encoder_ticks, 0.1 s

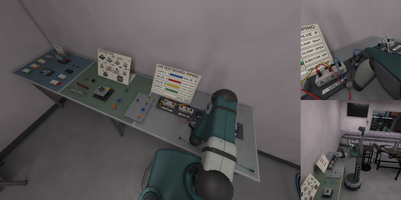R joints 6 77 125 -88 65, 513 -11 939, 68 48 -56, 61 -79 6, 13, tips 17 27 107, 17 67 108, 6 43 74. Torso joints 858. Base. Head 18 55. Camera 9 195 1799, 55 18 -82, 31 -95 0
2116,2927,3470,1050,2789,13,17,27,107,17,67,108,6,43,74,858,0,0,2048,2252,2672

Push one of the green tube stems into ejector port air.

2111,2915,3556,1047,2718,14,17,27,107,17,67,108,6,43,74,858,0,0,2048,2252,2672
